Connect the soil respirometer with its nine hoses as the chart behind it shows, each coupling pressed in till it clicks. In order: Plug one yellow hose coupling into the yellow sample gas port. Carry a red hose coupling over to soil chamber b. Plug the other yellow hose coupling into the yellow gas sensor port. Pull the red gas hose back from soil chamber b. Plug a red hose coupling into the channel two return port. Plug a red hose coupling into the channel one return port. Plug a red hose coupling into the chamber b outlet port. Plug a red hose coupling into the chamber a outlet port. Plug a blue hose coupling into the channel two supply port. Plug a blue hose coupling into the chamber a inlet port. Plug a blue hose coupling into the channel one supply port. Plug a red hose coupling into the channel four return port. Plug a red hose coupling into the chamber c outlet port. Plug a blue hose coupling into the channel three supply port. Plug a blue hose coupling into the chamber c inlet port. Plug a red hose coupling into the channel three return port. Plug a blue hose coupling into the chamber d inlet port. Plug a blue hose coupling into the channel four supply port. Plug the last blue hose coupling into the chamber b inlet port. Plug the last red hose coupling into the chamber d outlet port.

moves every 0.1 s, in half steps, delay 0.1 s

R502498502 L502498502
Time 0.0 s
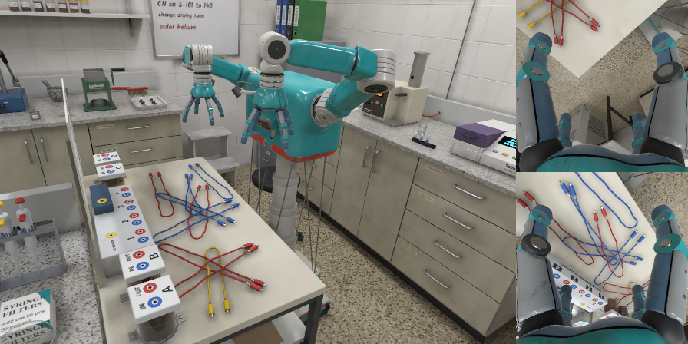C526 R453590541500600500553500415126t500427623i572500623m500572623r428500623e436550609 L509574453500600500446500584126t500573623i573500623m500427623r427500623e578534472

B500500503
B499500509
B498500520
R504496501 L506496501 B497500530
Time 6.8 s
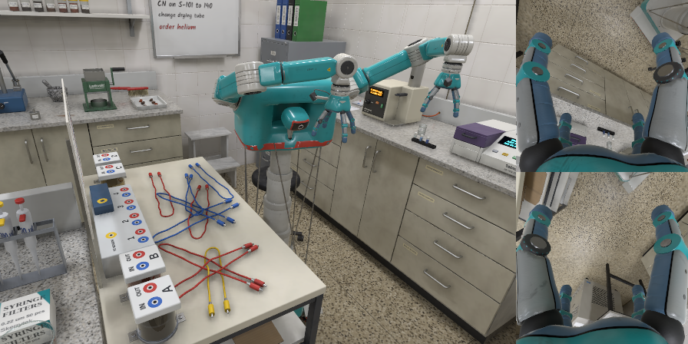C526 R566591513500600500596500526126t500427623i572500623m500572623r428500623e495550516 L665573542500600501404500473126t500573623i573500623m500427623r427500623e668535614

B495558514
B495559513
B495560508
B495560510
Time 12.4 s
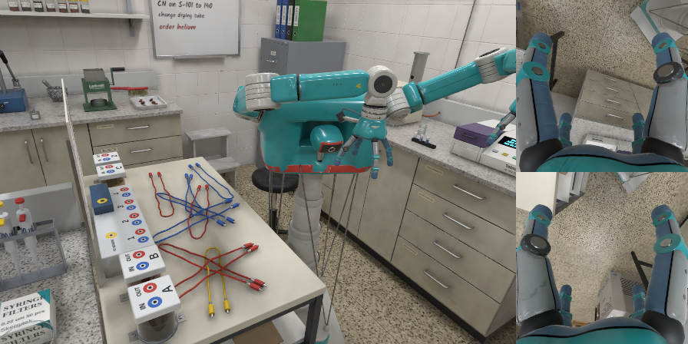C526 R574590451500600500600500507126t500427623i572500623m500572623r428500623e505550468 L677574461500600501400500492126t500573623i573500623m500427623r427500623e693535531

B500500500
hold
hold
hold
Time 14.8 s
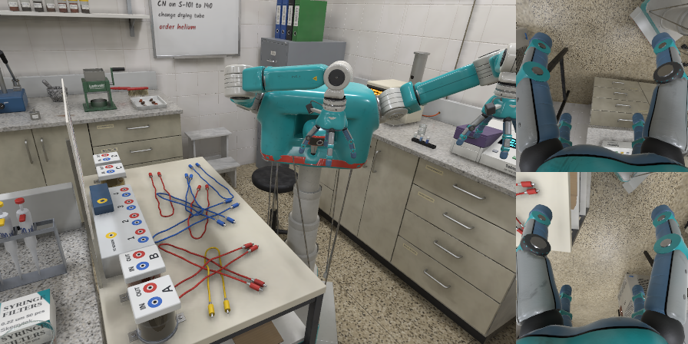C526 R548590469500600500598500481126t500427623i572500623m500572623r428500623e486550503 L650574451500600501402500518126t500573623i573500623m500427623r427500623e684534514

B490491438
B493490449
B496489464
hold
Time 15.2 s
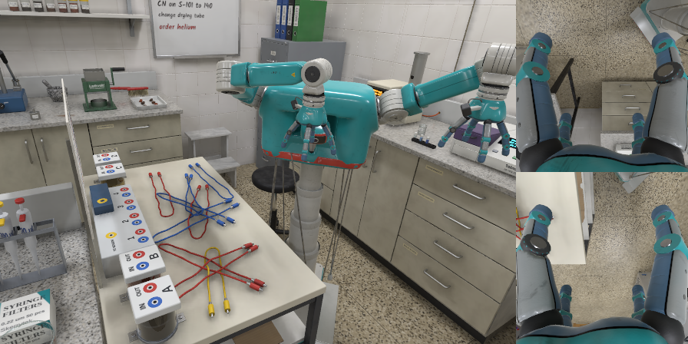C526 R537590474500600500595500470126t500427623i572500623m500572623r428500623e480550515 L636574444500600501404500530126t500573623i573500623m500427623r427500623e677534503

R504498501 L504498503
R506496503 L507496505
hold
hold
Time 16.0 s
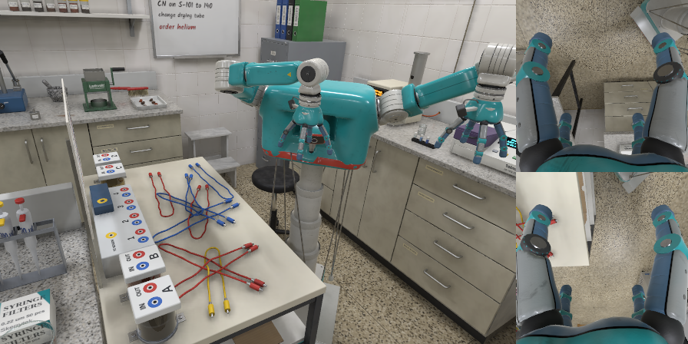C526 R537590474500600500595500468126t500427623i572500623m500572623r428500623e480550516 L636574443500600501405500531126t500573623i573500623m500427623r427500623e677535502

B500500496
B500500486
B501500472
R499496504 L498496502 B501499459
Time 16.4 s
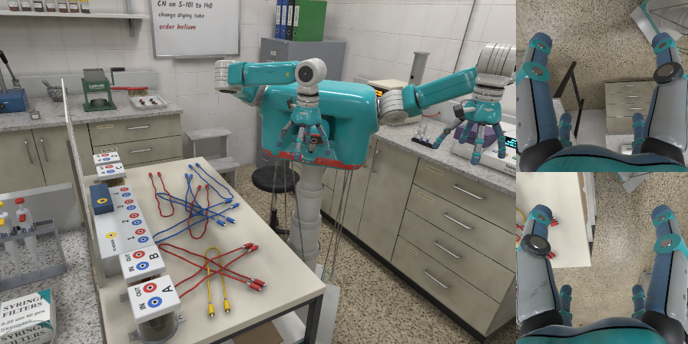C526 R533590475500600500593500464126t500427623i572500623m500572623r428500623e477550519 L631574440500600501406500535126t500573623i573500623m500427623r427500623e674535496

B501498449
B501497439
L498498500 B501495431
R498498502 B501493429
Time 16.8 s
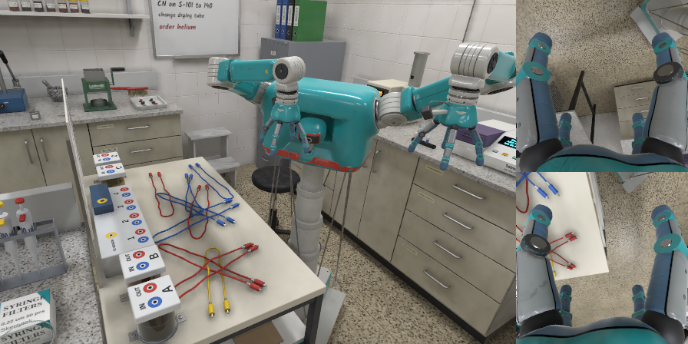C526 R516590481500600500586500448126t500427623i572500623m500572623r428500623e470550534 L606574429500600501414500551126t500573623i573500623m500427623r427500623e659534476

B501490429
B501488433
B500485438
B500483448
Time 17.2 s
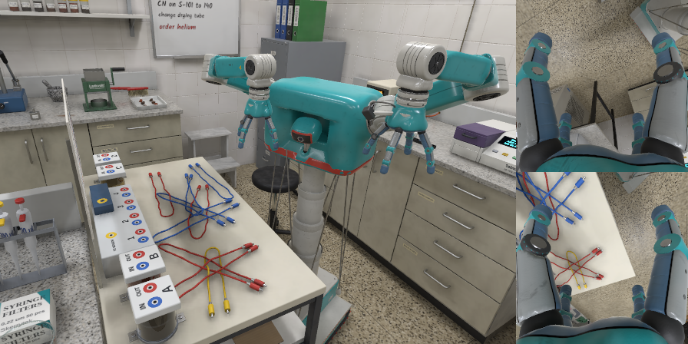C526 R498590491500600500573500431126t500427623i572500623m500572623r428500623e464550553 L574574421501600500427500568126t500573623i573500623m500427623r427500623e637534456

B499480456
B498478467
B498477477
R504496501 L504496503 B497476488
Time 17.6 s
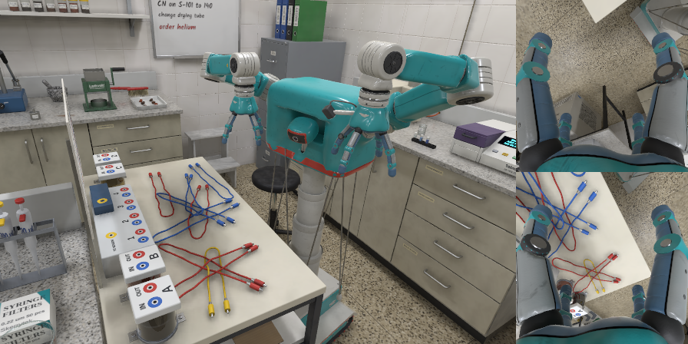C526 R489590497500600500565500424126t500427623i572500623m500572623r428500623e462550562 L558574418501600500434500575126t500573623i573500623m500427623r427500623e624534447

B497475490
L506496503 B499475478
L500498502 B502474464
B504473456
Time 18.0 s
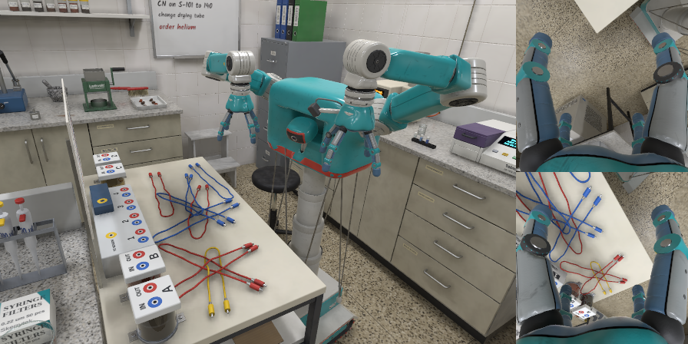C526 R484590502500600500559500419126t500427623i572500623m500572623r428500623e461550568 L546573418500600500441500580126t500573623i573500623m500427623r427500623e613534441

B505472451
L502498500 B507470450
R504496501 B509467452
B509465452
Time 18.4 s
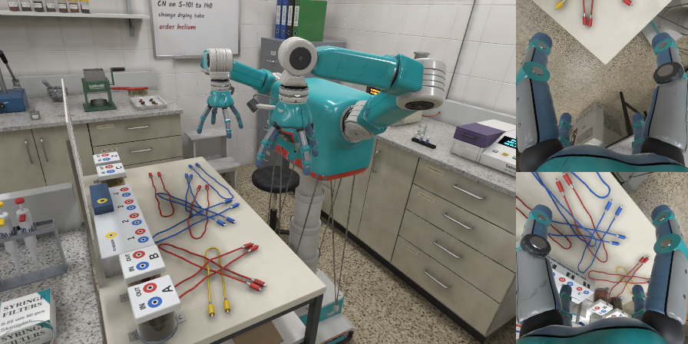C526 R468590515500600500541500409126t500427623i572500623m500572623r428500623e460550585 L512573421500600500458500591126t500573623i573500623m500427623r427500623e582534429

B509463453
B509461462
B509459474
B508457489
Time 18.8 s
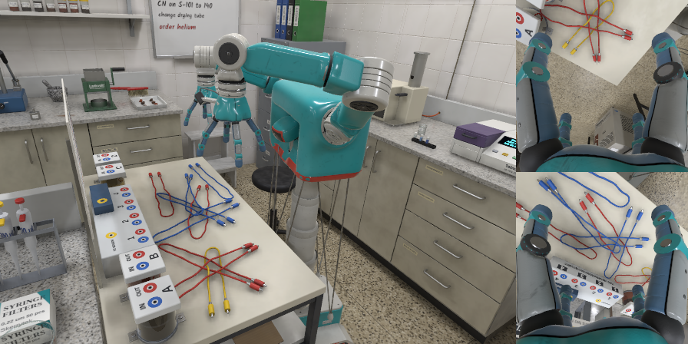C526 R457590529500600500524500403126t500427623i572500623m500572623r428500623e461550599 L483574428501600500475500597126t500573623i573500623m500427623r427500623e555534424

L504498500 B506456501
L510496501
hold
L502496502
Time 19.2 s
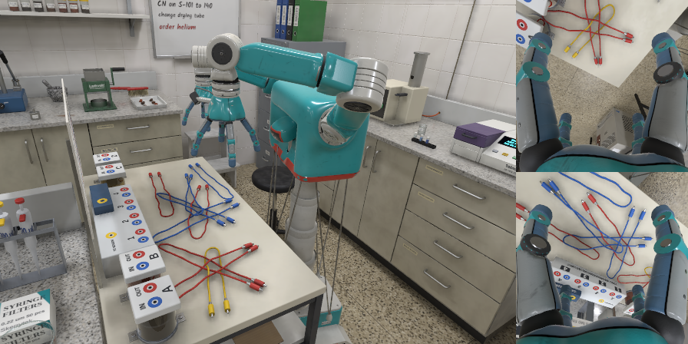C526 R458590528500600500525500403126t500427623i572500623m500572623r428500623e461550598 L486573428500600500474500597126t500573623i573500623m500427623r427500623e556535424

R496500500
hold
hold
hold
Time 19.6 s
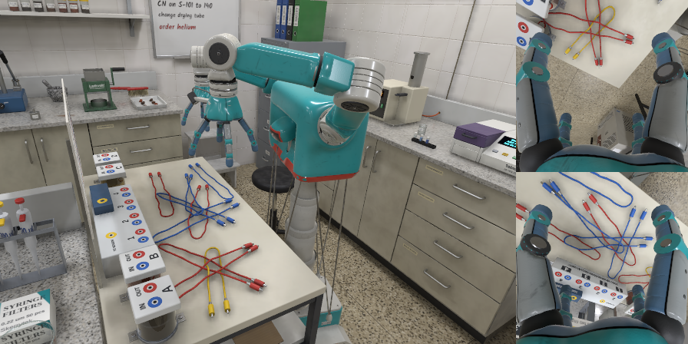C526 R456590528500600500524500403126t500427623i572500623m500572623r428500623e461550599 L484574428501600500475500597126t500573623i573500623m500427623r427500623e555535424

hold
hold
hold
R501496512t500508500i492500500m500492500r508500500 L502508498496496500500t500492500i491500500m500509500r508500500 B500500500
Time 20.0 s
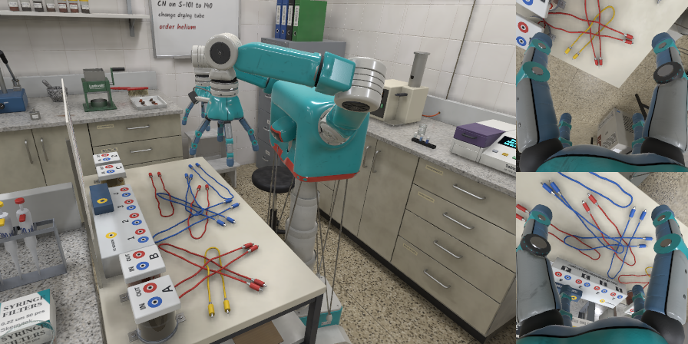C526 R456590528500600500524500403126t500427623i572500623m500572623r428500623e461550599 L483574428501600500475500597126t500573623i573500623m500427623r427500623e555534424

R503496528498500502500t500512500i488500500m500488500r512500500 L503522494490492499500t500488500i488500500m500512500r512500500
R501494554499500504500t500511500i489500500m500489500r511500500 L505544489480486498500t500489500i489500500m500511500r511500500
R498500565499498506500t500509499i490500499m500490499r510500499 L509568471472476499500t500491499i490500499m500510499r510500499
R492500586499498506500t500506500i490500500m500489500r510500500 L507592459462470503500t500494500i489500500m500511500r511500500
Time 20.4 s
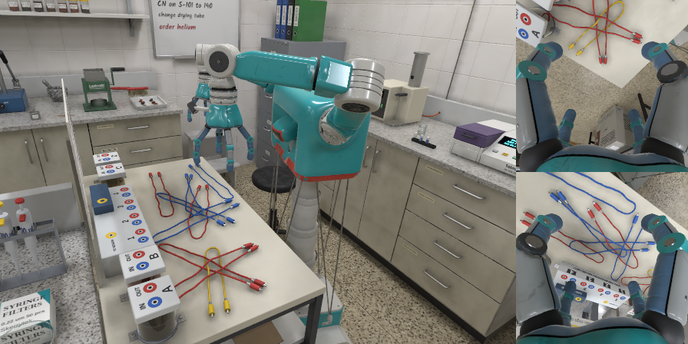C526 R456590538497600499524500403106t500440623i559500624m500559624r441500624e459550609 L484584424502599486464513592106t500560623i559500623m500441623r440500623e555536423

R496496611499498508500t500505500i489500500m500489500r511500500 L506602463456468505500t500495500i489500500m500511500r511500500
R496494631497500508500t500505500i488500500m500488500r512500500e498498629 L498606470454470506500t500495500i488500500m500512500r512500500
R490496634497502508500t500506500i489500500m500489500r511500500e511498636 L492610469455470508500t500494500i488500500m500512500r512500500e451522496
R490500628499502508500t500508500i489500500m500489500r511500500e522504632 L491612463455470512500t500492500i488500500m500512500r512500500e447538492
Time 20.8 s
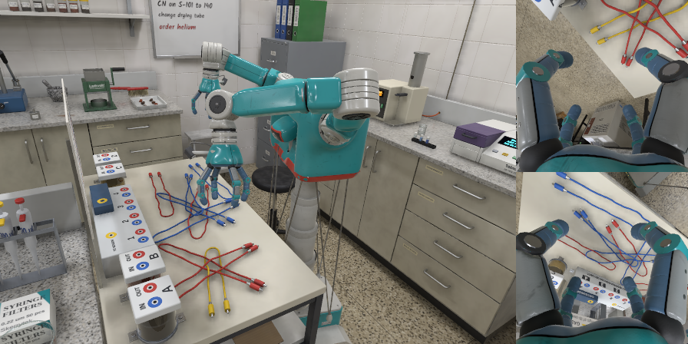C526 R455590564490599497525499403085t500447623i546500623m500546623r454500623e458550636 L483607415505589455443539572085t500553623i546500623m500454623r454500623e549541422

R491502624499502508500t500508500i488500500m500488500r512500500e534506627 L497612460456472516500t500491500i488500500m500512500r512500500
R495504627499500508500t500509500i488500500m500488500r512500500 L499608458460478515500t500491500i488500500m500512500r512500500e439552495
R496508629499500508500t500508500i488500500m500488500r512500500 L499598458467482514500t500492500i488500500m500512500r512500500e447562492
R493516626499500506500t500512500i487500500m500487500r513500500 L498586454479488509500t500488500i488500500m500512500r512500500
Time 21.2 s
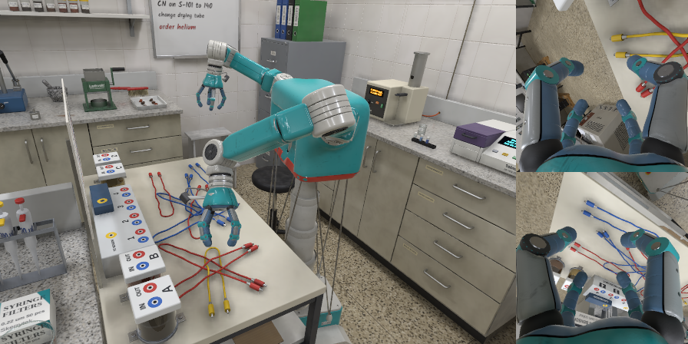C526 R453592591484599496525500403062t500457623i533500624m500533624r467500624e468552664 L482630405507573432428550547061t500542623i532500623m500468623r467500623e537552421

R491518622499500508500t500512500i494500500m500494500r506500500 L498570454487494506500t500488500i494500500m500506500r506500500
R491522622499500508500t500512500i494500500m500494500r506500500 L502546466t500488500i495500500m500505500r506500500
R493524624497500508500i497500499m500497499r503500499 L504526479i498500499m500502499r502500499
R495524624497500508500t500510496i482500493m500482493r518500493 L503510492500500502500t500490496i482500493m500518493r518500493
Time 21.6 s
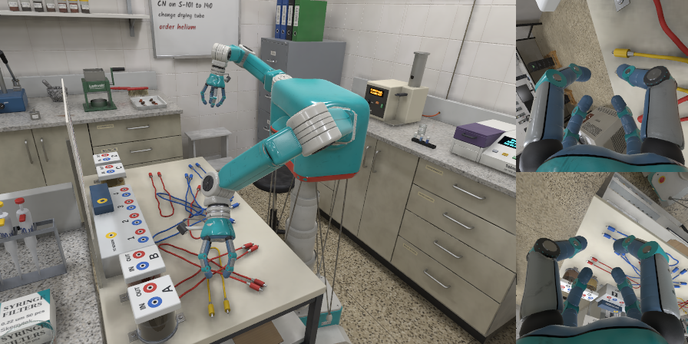C526 R452597617478597494525500403040t500471623i525500623m500525623r475500623e490555686 L482642397507569428425551542040t500529623i525500623m500475623r475500623e533559420

R494522618499500508500t500503500i499500500m500499500r501500500 L502502498t500497500i499500500m500501500r501500500
R493518604499500508500t500509497i489500496m500489496r511500496 Lt500491497i489500496m500511496r511500496
R494514583499500508500t500518492i479500488m500480488r521500488 Lt500482492i479500488m500521488r521500488
R497510559t500501500i501500500m500501500r499500500 Lt500499500i501500500m500499500r499500500
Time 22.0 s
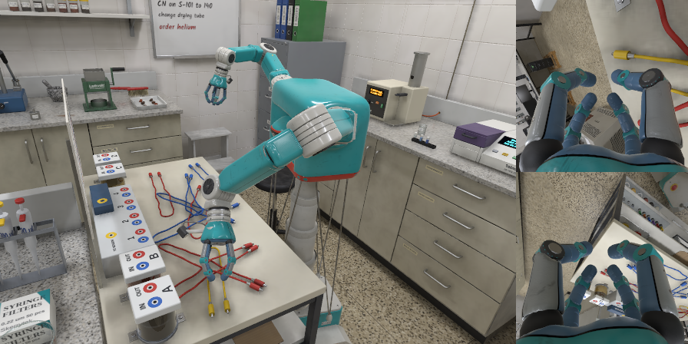C526 R451602639472596493525500403016t500482620i512500619m500512618r488500619e515552695 L482642397506569428425551542016t500517620i512500618m500488618r488500618e533559420

R498504534500502502500t500494504i512500505m500512505r488500505 Lt500506504i512500505m500488505r488500505
R498500516m500516507
hold
R502498500i504500501r496500501 Lt500502500
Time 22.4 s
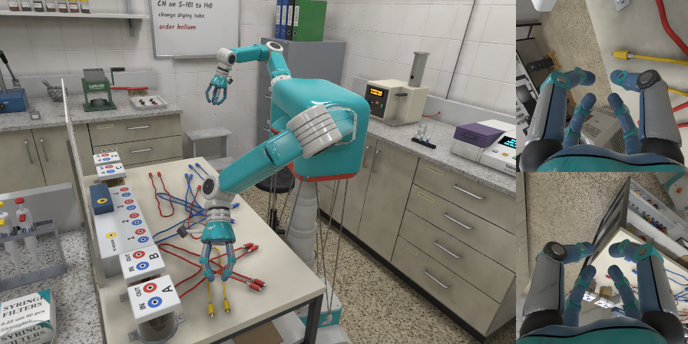C526 R450602644472596493524500403032t500477623i522500623m500522623r478500623e519551696 L482642397506569428425551542032t500523623i522500623m500478623r478500623e533559420

hold
hold
hold
hold
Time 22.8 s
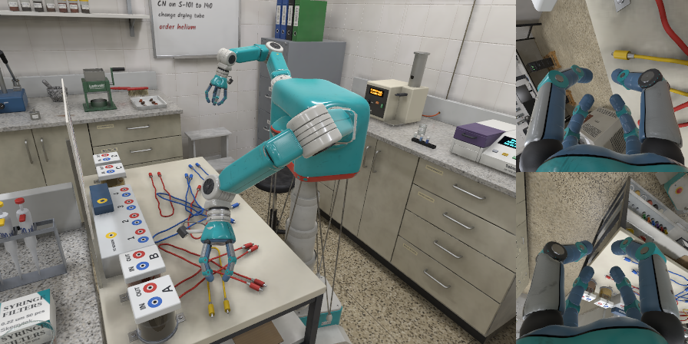C526 R450603644472596493524500403034t500476624i523500623m500524623r477500623e519551696 L482642397506569428425551542034t500524623i523500623m500477623r477500623e533559420

R502496500 L500496502
hold
hold
hold
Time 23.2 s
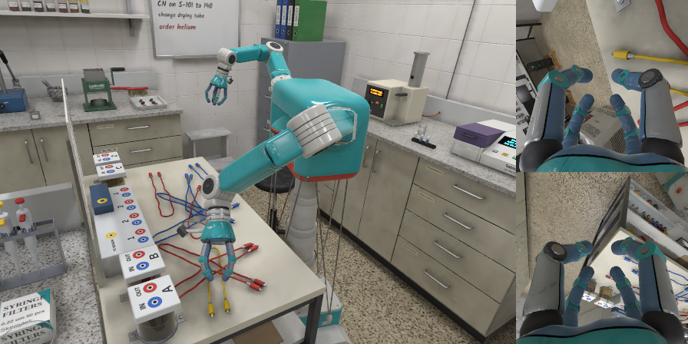C526 R451602644472596493524500403034t500476624i524500623m500524623r476500623e519551696 L482642397506569428425551542034t500524623i524500623m500476623r477500623e533559420

L499506494
L496516486
L491530479
L489540475
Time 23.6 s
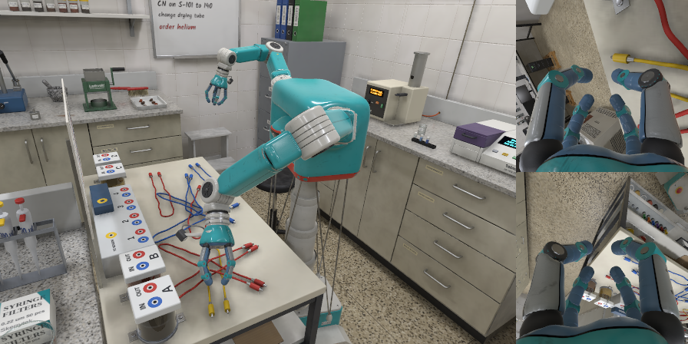C526 R451602644472596493524500403034t500476624i524500623m500524623r476500623e519551696 L480646395506569428425551542034t500524623i524500623m500476623r477500623e531561420

L491542475
L494538481
L498534486
L499530490
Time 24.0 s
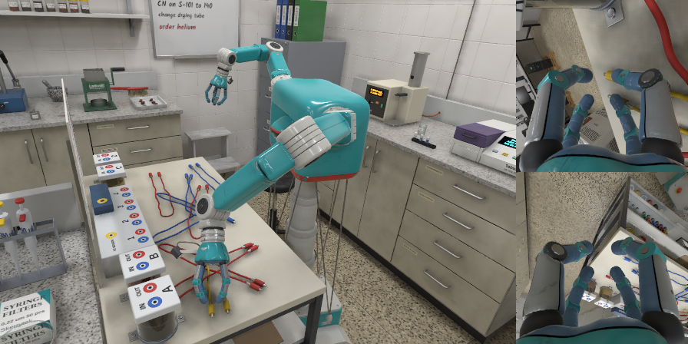C526 R451602644472596493524500403034t500476624i524500623m500524623r476500623e519551696 L478655390506569428425551542034t500524623i524500623m500476623r477500623e527567421

L499524494500500500500
L502518498
L504512500
Lt500498502i495500500m500505500r503500501
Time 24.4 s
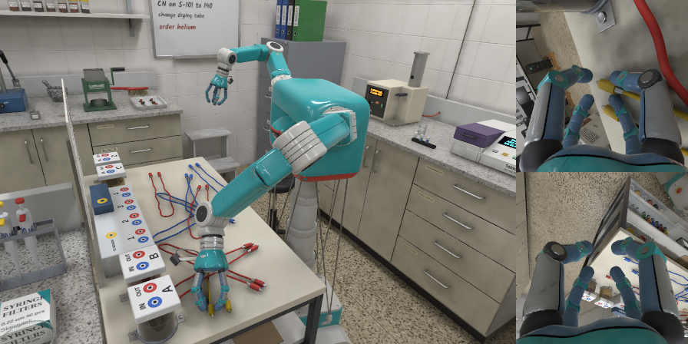C526 R451602645472596493524500403034t500476624i524500623m500524623r476500623e519551696 L478658390506569428425551542031t500521621i524500623m500476623r480500622e526570421

L504510498t500499502
Lt500499502i494500500m500506500r502500501
Lt500504501i494500500m500506500r497500501
Li494500500m500506500
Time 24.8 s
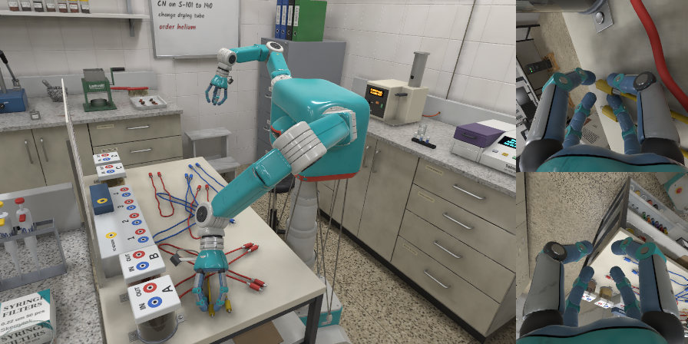C526 R451602645472596493524500403034t500476624i524500623m500524623r476500623e519551696 L478658390506569428425550542022t500517622i518500624m500482624r483500622e526570421

Li494500500m500506500
Li494500500m500506500
Li494500500m500506500
Li494500500m500506500
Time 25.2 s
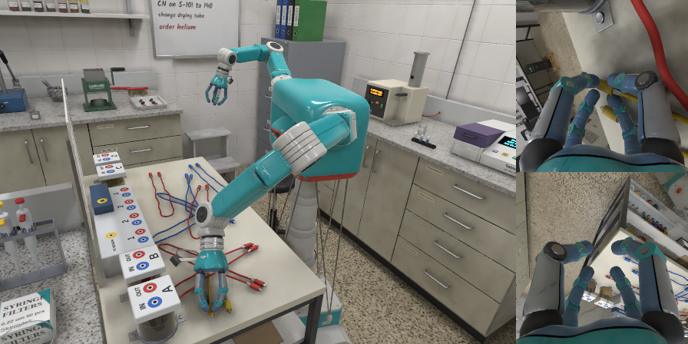C526 R451602644472596493524500403034t500476624i524500623m500524623r476500623e519551696 L478658390506569428425551542016t500518621i511500624m500489624r483500622e526570421

Li494500499m500506499
Li493500499m500507499
Lt500496499i488500493m500512493r508500497
Lt500482490i470500474m500531474r527500482
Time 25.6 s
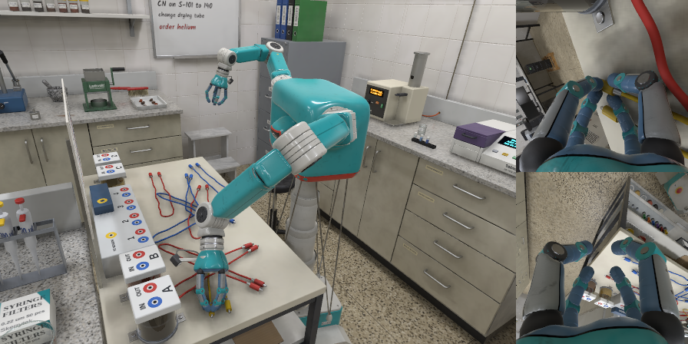C526 R451602644472596493524500403034t500476624i524500623m500524623r476500623e519551696 L478658390506569428425551542012t500518621i506500624m500492624r483500622e526570421

Lt500470478i460500451m500541450r540500463
Lt500469474i460500446m500543443r540500458
Lt500474479i462500450m500541447
Lt500475478i462500450m500541447r541500457
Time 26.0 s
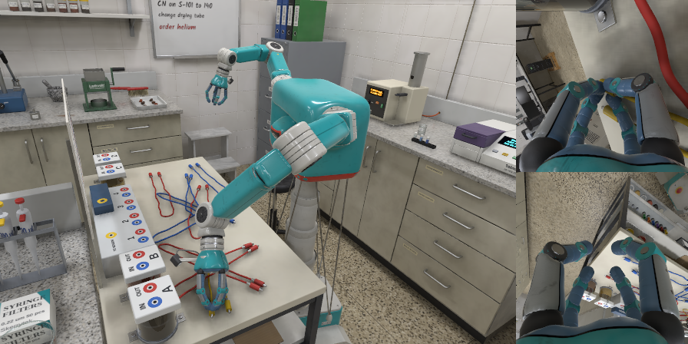C526 R451602645472596493524500403034t500476624i524500623m500524623r476500623e520551696 L478658390506569428425551542004t500511619i503500621m500494622r484500621e526570421

hold
hold
L506496501
L509482505
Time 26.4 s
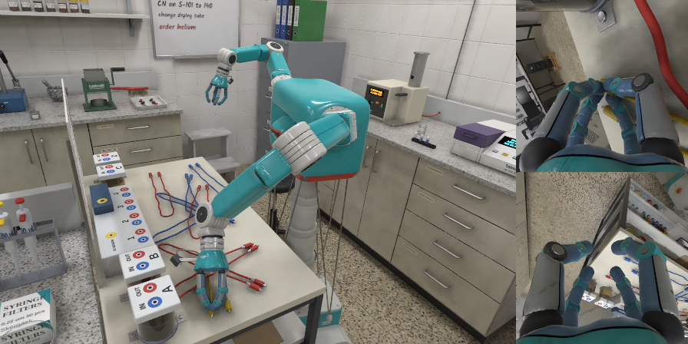C526 R451602644472596493524500403034t500476624i524500623m500524623r476500623e520551696 L478658390506569428425551542004t500511619i503500621m500494622r484500621e526570421

L515452508502500502500e525464493
L518424514503496508500t500478483i465500460m500538457r538500465e539446491
L524408517504490518500t500483488i469500469m500534467r533500474
L527404519507484527500
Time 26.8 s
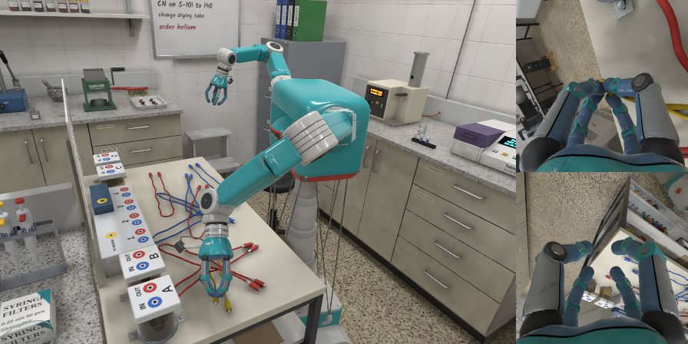C526 R451602644472596493524500403034t500476624i524500623m500524623r476500623e519551696 L482645392504571430421545541004t500511619i503500621m500494622r484500621e535560419

L525404521513478539500t500481486i468500466m500536464r535500471
L525404523516474546500t500478483i465500460m500538457r538500465
L527402523518470548500t500476479i463500453m500540450r540500459
L527404523520470548500t500475477i463500450m500541447r541500456
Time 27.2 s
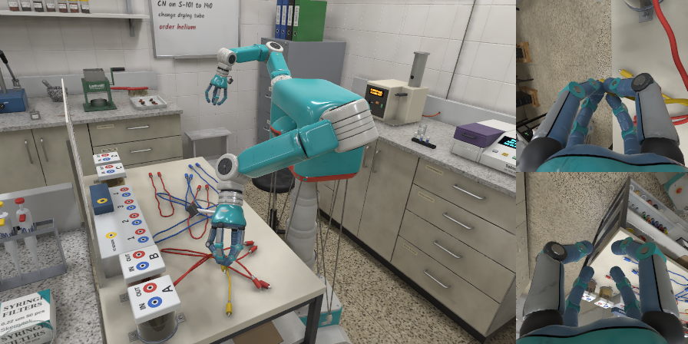C526 R451602644472596493524500403034t500476624i524500623m500524623r476500623e519551696 L487625397493578438405513528004t500511619i502500621m500494622r484500621e556553415

L525404523522468548500t500475478m500541448
L525404525524468547500t500478483i465500460m500538457r538500465
L525404525526466545500t500483488i469500469m500534467r533500473
L527404525527466543500
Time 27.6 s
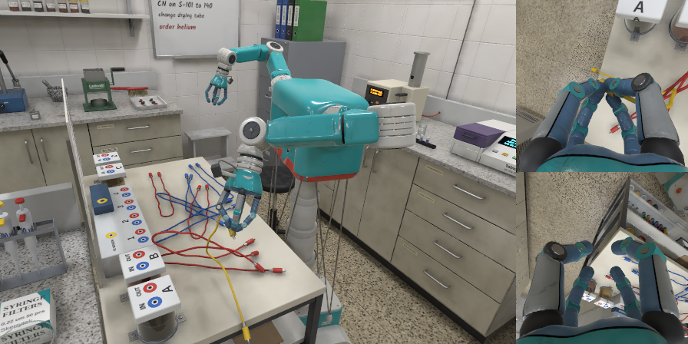C526 R451602644472596493524500403034t500476624i524500623m500524623r476500623e519551696 L492605403477583450403476503004t500511619i503500621m500494622r484500621e576553416

L527406523527466541500
L525406523529466541500
L525406523533466540500
L527406523535466538500e533520506
